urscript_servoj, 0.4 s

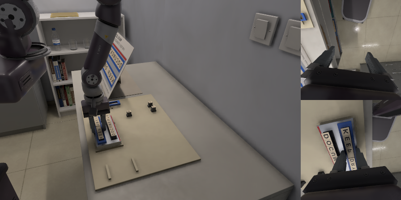R joints 76 37 64 102 1 -23 -92, 101 -356 866, -1 0 -100, -27 96 0, 31. L joints -35 22 38 97 0 24 35, 350 -16 1031, 0 0 -100, 0 100 0, 94. Torso joints 868. Base. Camera -559 -495 1381, 86 -8 -51, -9 -100 2
servoj([1.3222, 0.6539, 1.1094, 1.7838, 0.0176, -0.4054, -1.6137]) # right
rq_move(171) # right
servoj([-0.6131, 0.3835, 0.6572, 1.6881, 0.0004, 0.4139, 0.6127]) # left
rq_move(0) # left
set_torso([0.868])
set_base([0.000, 0.000, 0.0000])

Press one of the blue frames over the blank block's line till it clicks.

servoj([1.3248, 0.6867, 1.1111, 1.7514, 0.0182, -0.4051, -1.6167]) # right
rq_move(203) # right
servoj([-0.6162, 0.3851, 0.6557, 1.6856, -0.0019, 0.4170, 0.6180]) # left
set_base([0.000, 0.000, -0.0002])
